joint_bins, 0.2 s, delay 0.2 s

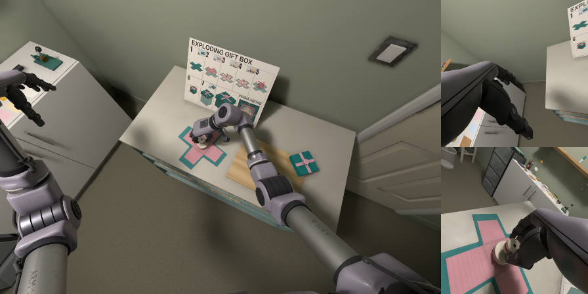R joints 34 -7 49 -145 77 96, 561 16 63, 1 7 -100, 14 99 7, 28, tips 15 26 124, 22 68 125, 5 69 125, -12 41 58, -28 39 53. L joints 47 28 98 29 -107 4, 593 425 397, 0 0 -100, -100 0 0, 96, tips 15 12 123, 26 -105 124, 5 -106 125, -16 -106 122, -40 -102 103. Torso joints 676. Base. Head -10 68. Camera 216 -10 804, 37 -7 -93, -17 -98 0

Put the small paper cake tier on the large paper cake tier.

129 128 119 130 122 123 36 128 128 128 128 128 128 128 128 128 128 128 128 128 128 128 128 128 128 128 128 128 255 128 128 128 128 128 128 128 128 128 128 128 128 128 128 128 128 128 128 128 128 128
